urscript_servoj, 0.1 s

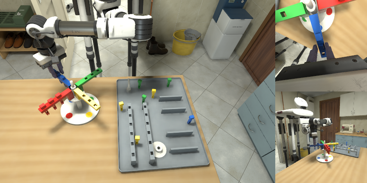R joints -28 108 80 120 70 90 41, 567 -232 180, 2 1 -100, 70 -72 0, 26. Torso joints 658. Base. Camera 1158 36 761, -62 11 -78, 10 99 5
servoj([-0.4822, 1.8910, 1.3953, 2.1029, 1.2247, 1.5671, 0.7213])
rq_move(195)
set_torso([0.658])
set_base([0.000, 0.000, 0.0000])

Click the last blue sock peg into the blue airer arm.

servoj([-0.4830, 1.8910, 1.3940, 2.1020, 1.2236, 1.5675, 0.7222])
set_base([0.000, 0.000, 0.0002])
